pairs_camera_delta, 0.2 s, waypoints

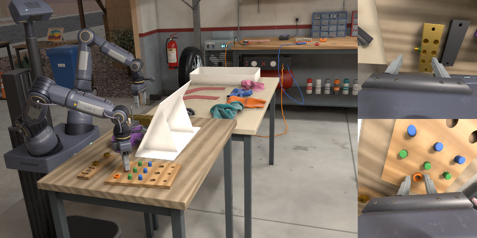R -219 194 1570, 7 94 33, 30 30 -91, 35. L -219 -88 2161, 7 94 33, -37 33 -87, 74. Base. Camera 723, -6 -94 -33

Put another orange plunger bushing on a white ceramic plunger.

R: position x=+1 y=+8 z=+2 rotation rx=+0.0 ry=+0.1 rz=-0.1 | L: position x=+1 y=+0 z=+1 | base forward=+0 left=-1 turn_left=+0.0
